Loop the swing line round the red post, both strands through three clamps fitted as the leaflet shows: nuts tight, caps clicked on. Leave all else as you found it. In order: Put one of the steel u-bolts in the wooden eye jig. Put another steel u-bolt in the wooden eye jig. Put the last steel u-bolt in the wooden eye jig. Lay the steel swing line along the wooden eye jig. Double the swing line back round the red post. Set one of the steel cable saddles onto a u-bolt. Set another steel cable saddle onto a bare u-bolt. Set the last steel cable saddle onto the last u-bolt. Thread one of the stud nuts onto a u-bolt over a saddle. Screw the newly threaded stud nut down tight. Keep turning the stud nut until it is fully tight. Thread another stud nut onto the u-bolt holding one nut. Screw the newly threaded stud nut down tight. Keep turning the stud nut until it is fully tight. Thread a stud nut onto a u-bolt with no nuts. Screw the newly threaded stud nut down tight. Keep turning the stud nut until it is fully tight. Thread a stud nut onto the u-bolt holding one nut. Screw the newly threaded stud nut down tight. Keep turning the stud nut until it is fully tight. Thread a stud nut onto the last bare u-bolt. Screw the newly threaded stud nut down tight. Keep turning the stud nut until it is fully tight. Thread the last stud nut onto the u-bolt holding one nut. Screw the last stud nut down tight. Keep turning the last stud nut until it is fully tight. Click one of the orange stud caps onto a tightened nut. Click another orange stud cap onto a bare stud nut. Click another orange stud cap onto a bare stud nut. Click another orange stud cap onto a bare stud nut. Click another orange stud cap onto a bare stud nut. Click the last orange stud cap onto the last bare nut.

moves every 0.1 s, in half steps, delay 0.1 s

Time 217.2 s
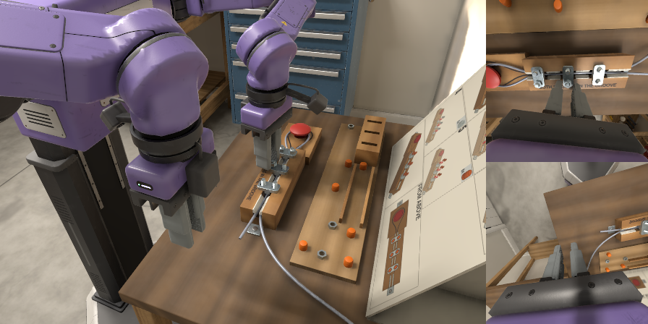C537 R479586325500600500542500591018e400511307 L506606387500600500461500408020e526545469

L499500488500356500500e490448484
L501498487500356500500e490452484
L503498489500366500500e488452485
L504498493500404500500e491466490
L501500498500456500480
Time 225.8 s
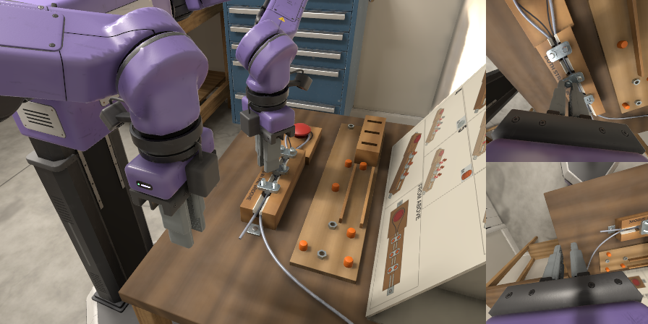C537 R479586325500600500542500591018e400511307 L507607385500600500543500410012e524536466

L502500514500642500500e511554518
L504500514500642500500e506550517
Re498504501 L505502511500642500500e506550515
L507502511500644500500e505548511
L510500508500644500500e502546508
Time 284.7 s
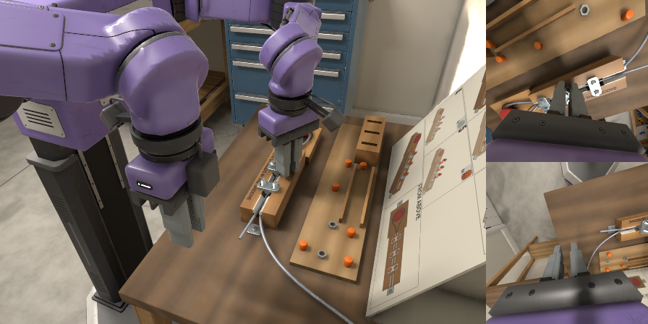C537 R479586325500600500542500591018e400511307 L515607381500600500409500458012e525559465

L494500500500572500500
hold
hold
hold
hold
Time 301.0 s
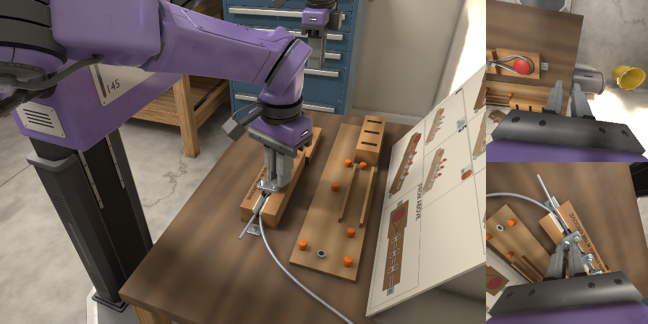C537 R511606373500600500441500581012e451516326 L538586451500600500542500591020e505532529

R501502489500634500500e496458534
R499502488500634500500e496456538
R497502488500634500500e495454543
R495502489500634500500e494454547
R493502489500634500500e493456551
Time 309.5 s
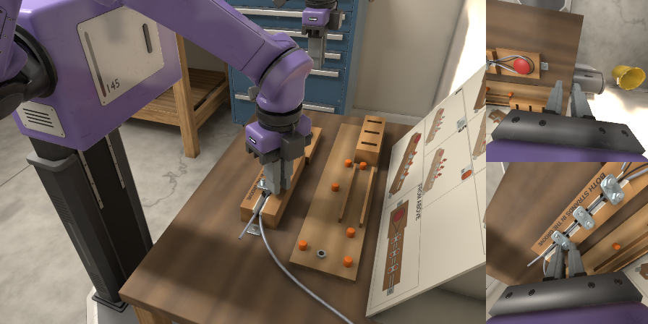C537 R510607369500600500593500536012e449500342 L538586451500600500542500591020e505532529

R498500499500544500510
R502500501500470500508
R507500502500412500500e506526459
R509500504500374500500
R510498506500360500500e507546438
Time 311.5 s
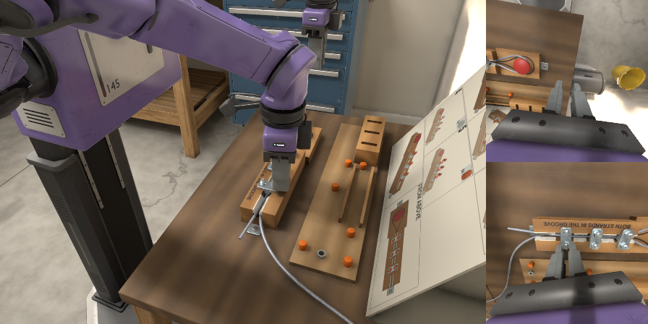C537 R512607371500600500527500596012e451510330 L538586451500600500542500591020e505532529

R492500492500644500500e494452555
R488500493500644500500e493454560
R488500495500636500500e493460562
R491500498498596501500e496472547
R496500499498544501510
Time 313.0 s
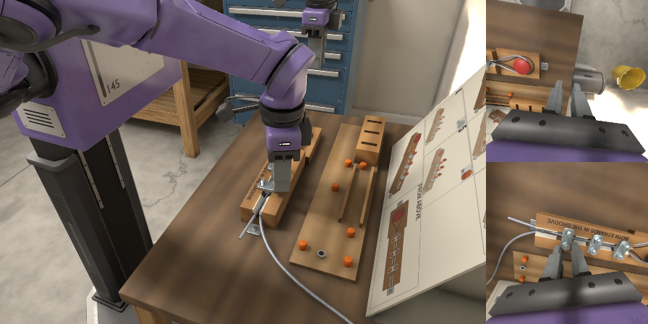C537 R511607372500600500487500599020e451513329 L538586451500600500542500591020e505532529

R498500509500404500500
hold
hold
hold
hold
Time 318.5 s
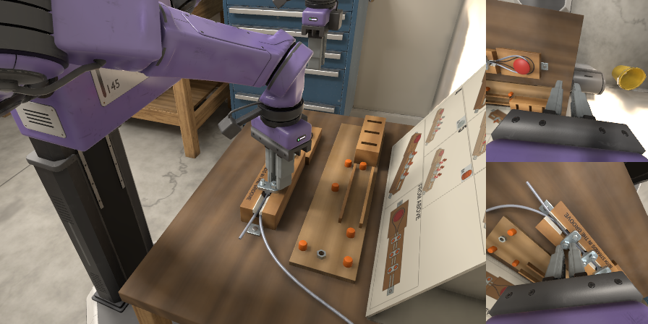C537 R511607373500600500441500581012e451519324 L538586451500600500542500591020e505532529

R502500491500626500500
R501500487500640500500e495454536
R499500488500642500500e494452541
R495500489500642500500e495454543
R493500489500642500500e494452547
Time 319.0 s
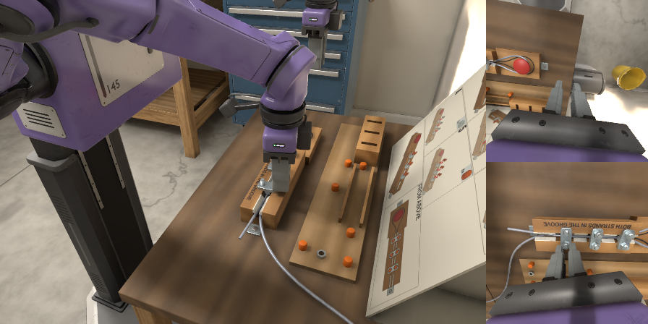C537 R511607370500600500537500593012e450509332 L538586451500600500542500591020e505532529

R492500492500642500500e493452553
R488500493500642500500e493454560
R488500495500636500500e493458560
R491500498498596501500e497470544
R496500499498552501500e500486525
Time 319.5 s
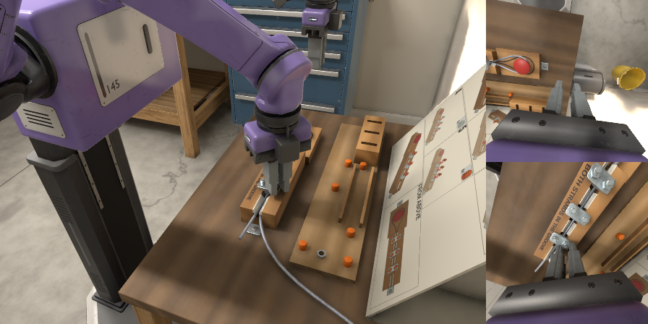C537 R510607369500600501596500527012e449501341 L538586451500600500542500591020e505532529

hold
hold
hold
R505500503500452500510
R507500504500406500508
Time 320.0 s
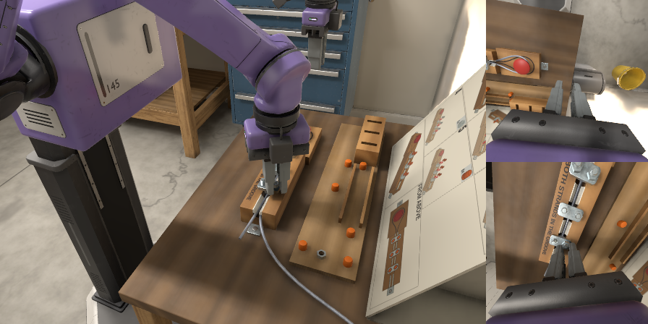C537 R509607369500600500598500518016e449500343 L538586451500600500542500591020e505532529

R510500506502370499500e507542440
R510500506500360500500e506548436
R508500506500358500500e507552440
R506500509500358500500e507552449
R505500511500358500500e507552455
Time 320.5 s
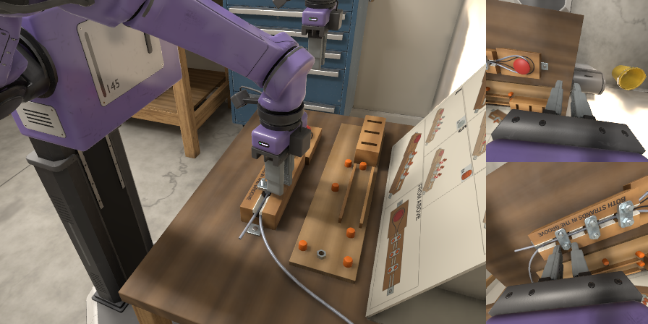C537 R511607370500600500538500592020e450509331 L538586451500600500542500591020e505532529

R501500512500358500500e506550459
R499500513500358500500e504550462
R497500511500366500500e504546466
R498500507500404500500
R499500502500456500480
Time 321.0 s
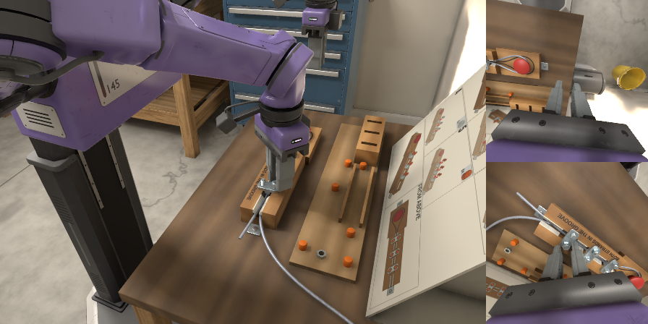C537 R511607373500600500450500587020e451518325 L538586451500600500542500591020e505532529

R499500498500528500500
R502500493500588500500e497470521
R502500491500626500500
R501500489500640500500e497454536
R499500488500642500500e496452538
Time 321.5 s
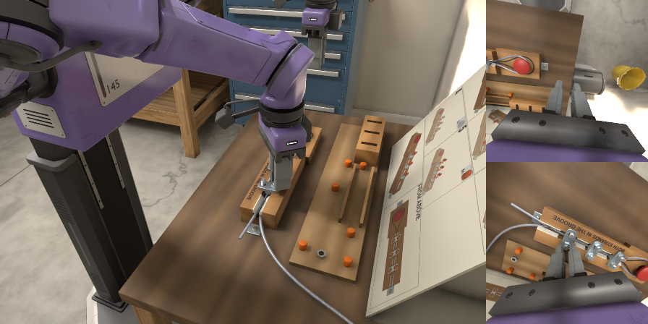C537 R511607372500600500485500599012e451516326 L538586451500600500542500591020e505532529

R497500488500642500500e494452541
R495500489500644500500e494452547
R491500490500644500500e493452553
R490500492500642500500e492452558
R490500494500634500500e493458560
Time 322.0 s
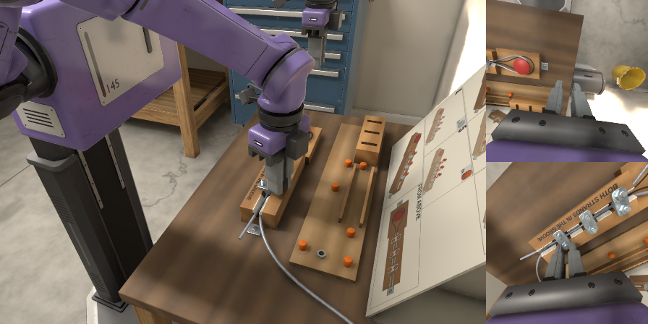C537 R510607369500600500585500553012e449503338 L538586451500600500542500591020e505532529

R493500496500596500500e495472545
R498500499498544501510
R502500501500470500508
R507500502500412500500e506528459
R509500504500374500500
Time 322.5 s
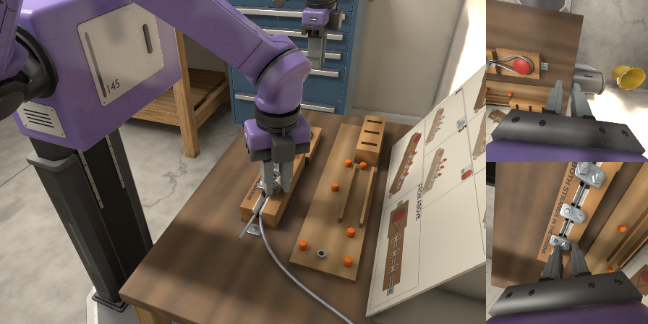C537 R510607369500600500596500527020e449500343 L538586451500600500542500591020e505532529

R510500506500360500500e507548438
R508500508499358498500e508550442
R507500511500358500500e507552447
R505500511500358500500e506552453
R501500512500358500500e506552459
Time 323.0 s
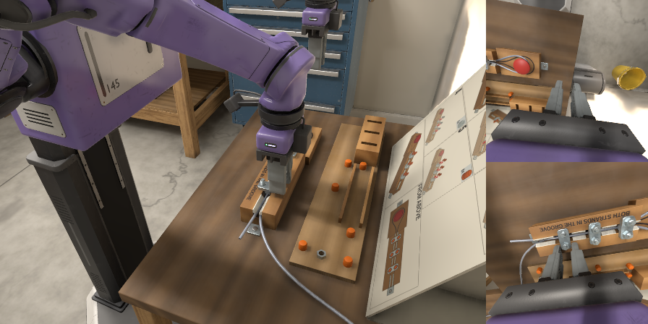C537 R511607371500600500528500596020e450509331 L538586451500600500542500591020e505532529

R499500513500358500500e502548462
R497500511500366500500e504546468
R498500507500404500500
R499500502500456500480
R501500498500530500500
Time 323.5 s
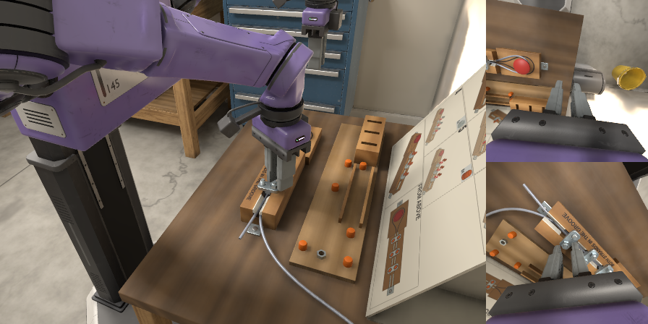C537 R511607373500600500440500580013e451520323 L538586451500600500542500591020e505532529

R502500493500588500500e497470521
R501500489500626500500
R501500487500640500500e495454535
R497500488500642500500e496452538
R495502489500642500500e494452541
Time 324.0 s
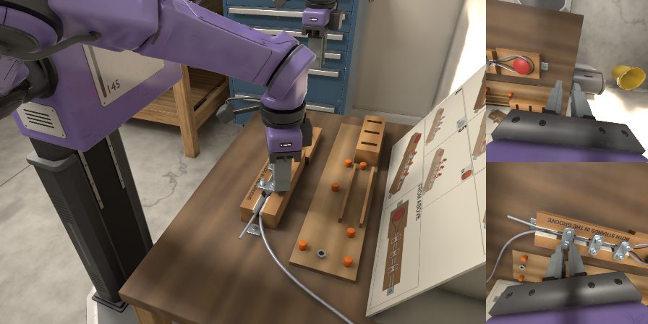C537 R512607371500600500517500599012e451512329 L538586451500600500542500591020e505532529

R493502489500642500500e494450547
R490502492500644500500e493452553
R488500493500644500500e492452558
R488500495500636500500e493458560
R491500498500596500500e495470545
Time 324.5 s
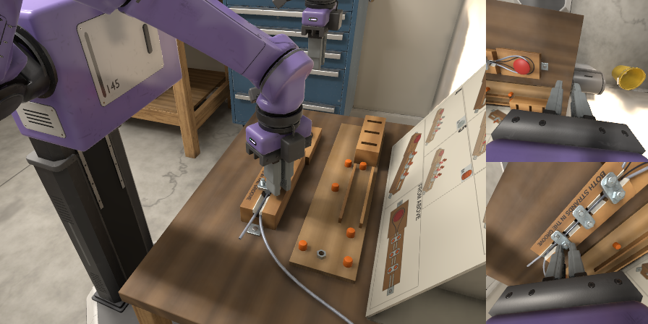C537 R510607369500600500594500535012e449502340 L538586451500600500542500591020e505532529

R496500501498542501510
R502500501500470500508
R507500502500412500500e506528459
R509500504500374500500
R510500506500360500500e507548440
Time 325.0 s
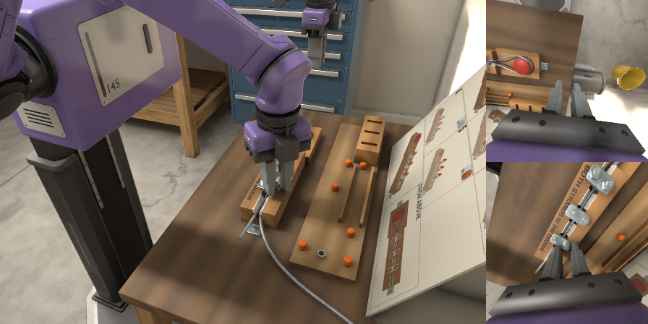C537 R510607369500600500585500552020e449503338 L538586451500600500542500591020e505532529

R508500508500358500500e508552444
R507500511500358500500e507554449
R505500511500358500500e507552455
R503500512500358500500e506550459
R499500513500358500500e504550462
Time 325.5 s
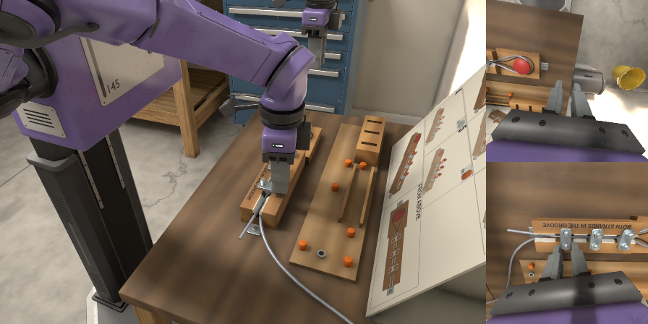C537 R511607371500600500508500600020e451512329 L538586451500600500542500591020e505532529

R497500511500366500500e504546468
R496500507500404500500
R499500502500448500500
hold
hold
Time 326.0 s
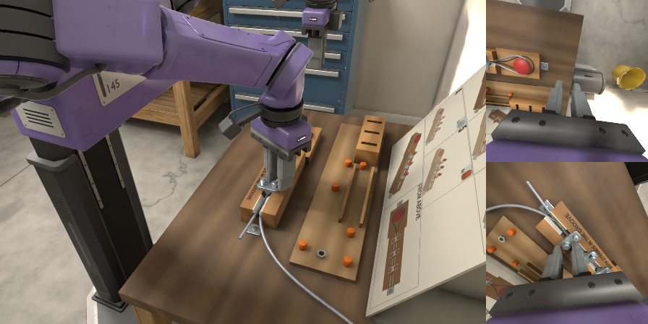C537 R511607373500600500438500579020e452520323 L538586451500600500542500591020e505532529

hold
hold
R501500498500548500480
R502500493500594500500e497468521
R503500489499630498500
R501500487500640500500e494454533
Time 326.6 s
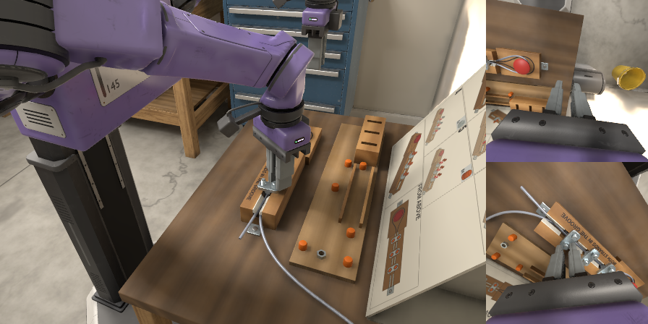C537 R511607372500600500457500590013e452518325 L538586451500600500542500591020e505532529

R499500488500642500500e493452537
R497500488500644500500e494454539
R493500489500642500500e493450545
R491500490500642500500e493450551
R490500492500642500500e492452558
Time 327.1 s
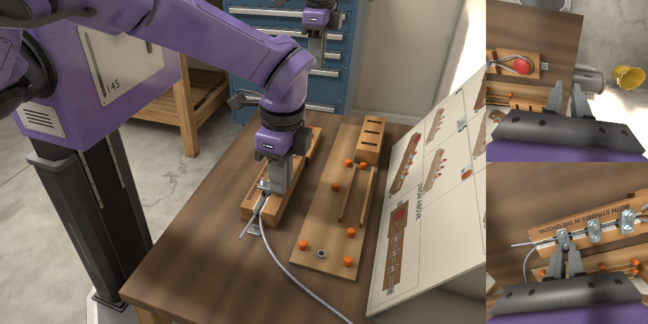C537 R511607370500600500564500577012e450506335 L538586451500600500542500591020e505532529

R488500495500636500500e492456558
R491500496500596500500e495470543
R496500499500552500510e498484523
R500498500500516500508
R500498500
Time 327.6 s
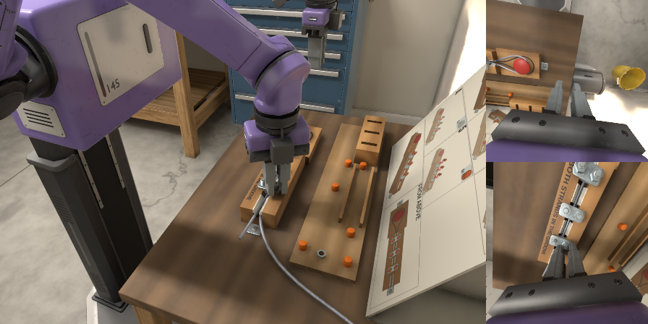C537 R509607369500600500599500515016e449500343 L538586451500600500542500591020e505532529

hold
R500500500500492500500
R502500501500454500500
R507500502500408500500e505530457
R510500506500374500500
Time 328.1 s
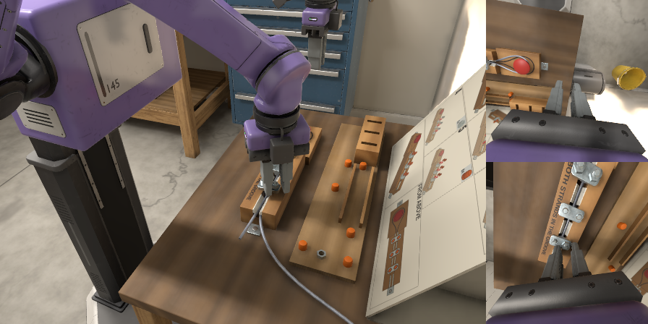C537 R509607369500600500598500520020e449500342 L538586451500600500542500591020e505532529

R512500505500362500500e507550440
R508500508500358500500e507552447
R507500511500358500500e507554449
R503500512499358498500e505550455
R503500512499358498500e506550459
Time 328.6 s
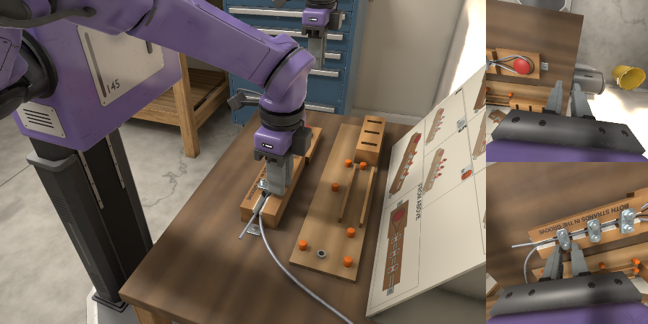C537 R511607371500600500528500596020e451512329 L538586451500600500542500591020e505532529

R499500511500358500500e505550464
R497500511500366500500e504546468
R496500507500404500500e503532481
R497500505500448500480
hold
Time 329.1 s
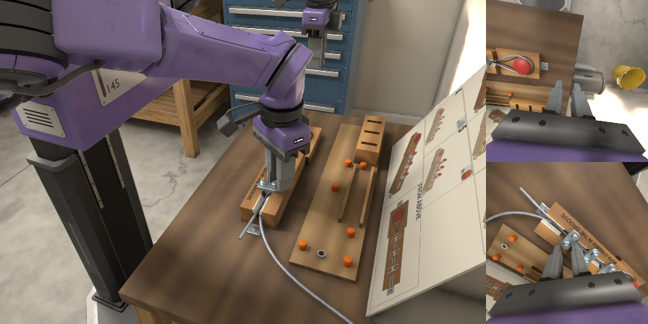C537 R511607373500600500442500581020e451520323 L538586451500600500542500591020e505532529

hold
hold
R500500500500508500500
R501500498500542500500
R502500493500582500500e498474517
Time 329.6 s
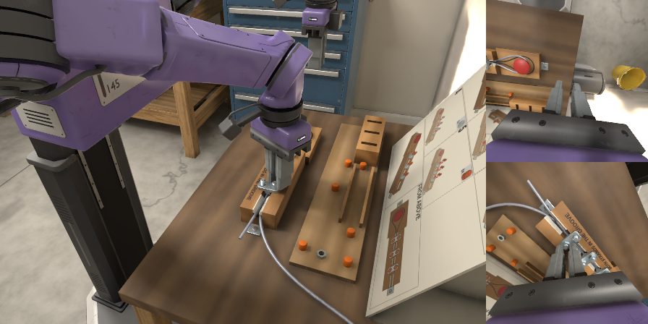C537 R511607373500600500440500580012e451520323 L538586451500600500542500591020e505532529

R504500491500612500500
R501500489500624500500e497462528
R499500490500626500500e496458532
R497500490500626500500e494458533
R496500491500626500500e494456539
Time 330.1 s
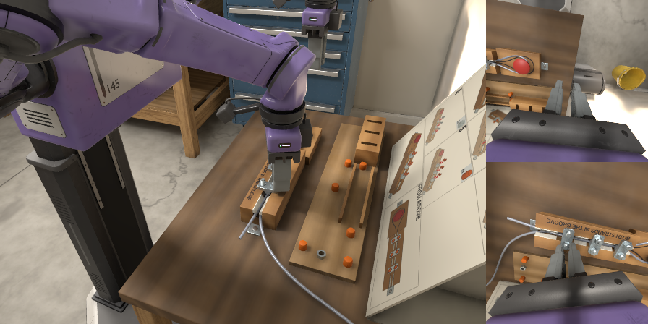C537 R512607371500600500508500600012e451513328 L538586451500600500542500591020e505532529

R496500491500620500500e494458539
R496500493500584500500e495470530
R497500497499544498500e498484515
hold
R500500500500504500500
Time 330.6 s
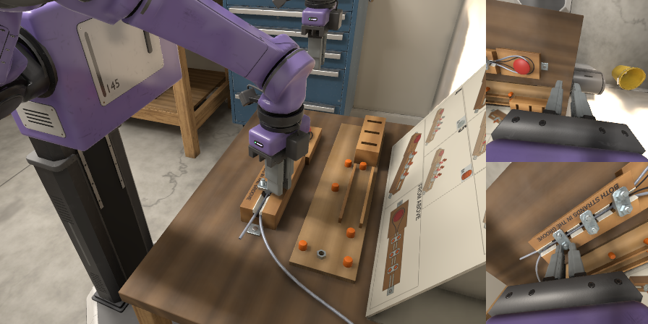C537 R511607369500600500572500569012e450506335 L538586451500600500542500591020e505532529

hold
R500500500500500500500
R500500500500518500500
R498500499500552500500
R495500497500584500500e495474536
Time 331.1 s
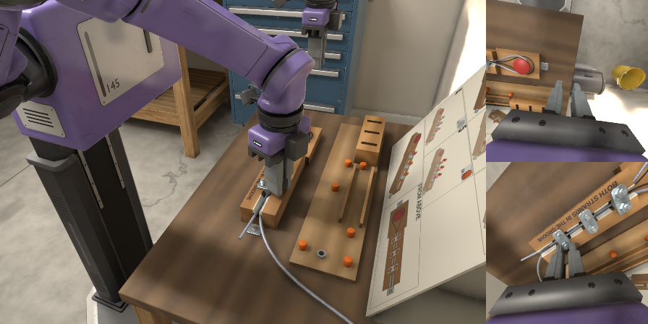C537 R511607369500600500575500567012e450506335 L538586451500600500542500591020e505532529

R491500498499600498500
R493500498499586498500
R496500499499556498500
hold
hold
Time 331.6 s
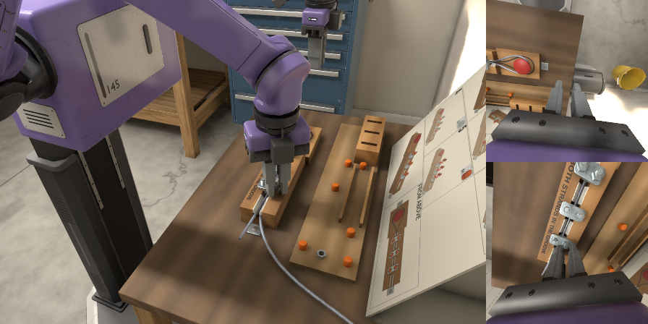C537 R509607368500600500599500516013e449500343 L538586451500600500542500591020e505532529

hold
hold
R501500504502500499510
R501500504502500499507
hold
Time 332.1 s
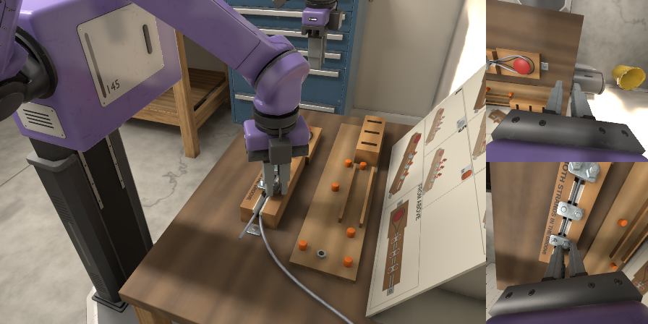C537 R509607368500600500599500512023e448500343 L538586451500600500542500591020e505532529

hold
R499490498
R499470498e488490493
R508462483500486500500e484496477
R523470455500464500500e493516456
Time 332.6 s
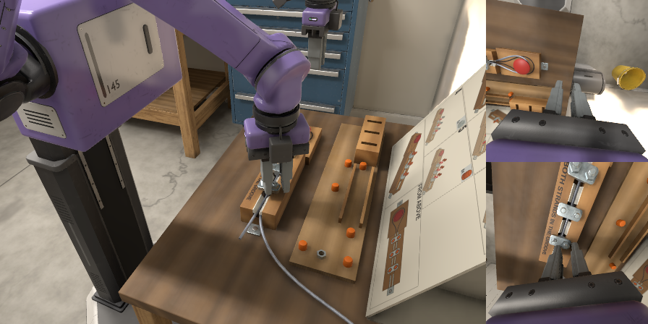C537 R509606369500600500599499512020e448499343 L538586451500600500542500591020e505532529

R538496424501440502503e504544437
R551518402499424502500e514564428
R555534395498418501500e519576429
R556540397499418498500
R548536407499426498500
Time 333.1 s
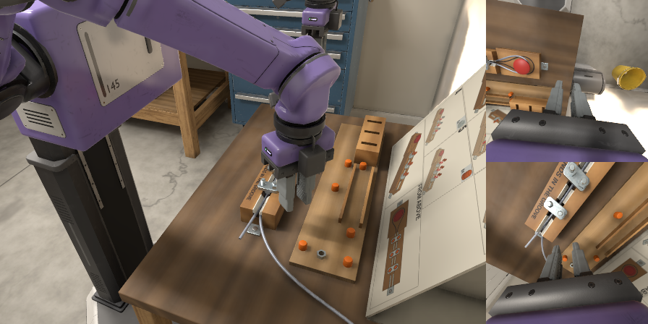C537 R519605352500600500583500555023e449511328 L538586451500600500542500591020e505532529

R538530424500440500500
R528520447498458501500
hold
R506504490
R501500498499498498500
